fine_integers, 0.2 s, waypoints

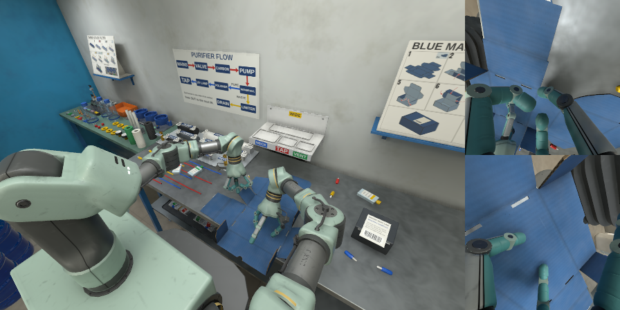R 462 -25 23, -48 0 -88, -45 86 25, 115, tips 0 -38 142, 97 56 127, -38 24 142. L 570 167 62, -20 -18 -96, 67 70 -26, 10, tips 0 -1 146, 17 -10 108, -16 -10 108. Base. Camera 22 -253 784, 63 50 -59, 57 -82 -8
46192,-2490,2344,7079,-25573,-1864,11478,0,-3832,14190,9748,5627,12716,-3821,2433,14233,57029,16742,6243,-11212,-27843,3625,1015,0,-128,14637,1650,-972,10800,-1600,-985,10796,0,0,0

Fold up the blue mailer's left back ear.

45655,-2647,920,7063,-25327,-1689,12455,0,-3989,14359,9769,5648,12689,-5397,2256,14497,56842,16431,5950,-11208,-27788,3715,1220,0,-371,14554,1608,-910,10784,-1607,-995,10789,-22,21,6
